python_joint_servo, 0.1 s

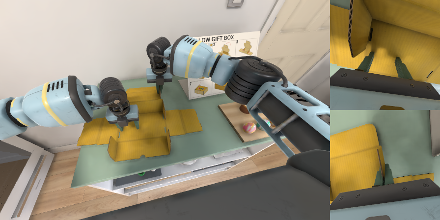R joints 117 11 -86 58 -98 88 -128, 654 -82 70, 9 2 -100, -9 -100 -2, 2. L joints 115 26 -94 99 -97 84 -110, 501 84 15, 1 0 -100, -6 -100 0, 59. Torso joints 357. Base. Head -12 50. Camera 205 -16 454, 63 -13 -76, -21 -98 0
right.servo_j([2.048, 0.197, -1.493, 1.013, -1.705, 1.527, -2.241])
right.gripper.move(0.002)
left.servo_j([2.008, 0.446, -1.642, 1.721, -1.685, 1.467, -1.917])
left.gripper.move(0.059)
torso.move(0.357)
base.move(0.000, 0.000, 0.000)
head.move(-0.209, 0.872)

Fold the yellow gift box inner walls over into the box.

right.servo_j([2.040, 0.214, -1.490, 1.065, -1.678, 1.565, -2.212])
right.gripper.move(0.000)
left.servo_j([1.989, 0.447, -1.655, 1.711, -1.702, 1.450, -1.904])
head.move(-0.212, 0.871)
